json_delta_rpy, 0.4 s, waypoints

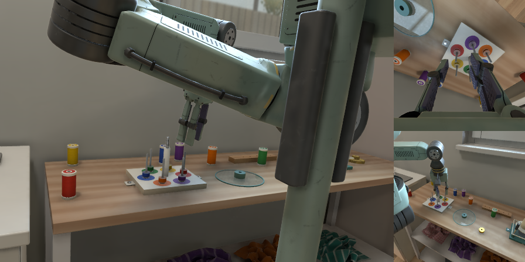R 553 51 127, 18 7 -98, -50 86 -3, 42. Base. Camera -125 406 280, 87 -47 -18, -46 -88 9

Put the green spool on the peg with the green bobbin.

{"arm": {"position": {"x": 46.8, "y": -163.7, "z": -13.3}, "rotation": {"roll": -4.4, "pitch": 4.9, "yaw": 20.5}}, "base": {"forward": -0.2, "left": -0.2, "turn_left": 0.0}}
